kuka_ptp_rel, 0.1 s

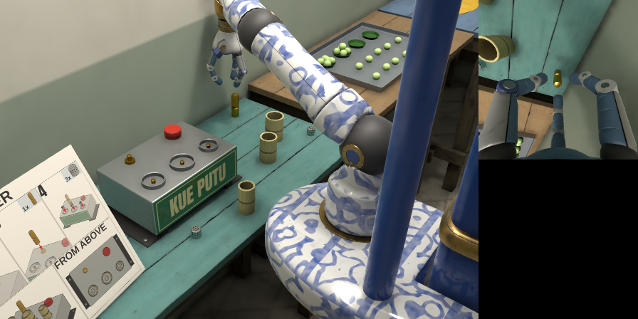R joints 8 65 -52 47 46 84 -33, 624 -266 882, -1 1 -100, 99 -17 -1, 41, tips 0 -28 147, 24 14 146, -25 14 147. Torso joints 466. Base. Camera -276 788 1573, 52 -63 -57, -77 -63 0

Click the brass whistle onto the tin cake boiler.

PTP_REL {A1 1.74, A2 1.59, A3 0.48, A4 -2.73, A5 0.20, A6 0.29, A7 0.37}
